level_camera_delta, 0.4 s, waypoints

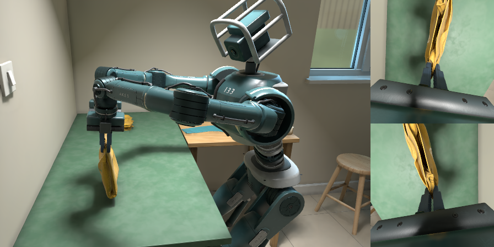R -282 411 1065, -3 99 -11, -98 -5 -18, 6. L -247 409 921, -9 99 11, 98 7 20, 8. Base. Camera 616, 1 33 95, 100 -3 0

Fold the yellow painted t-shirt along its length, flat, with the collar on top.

R500500500500500500498 L500500500500500500498 B500500500
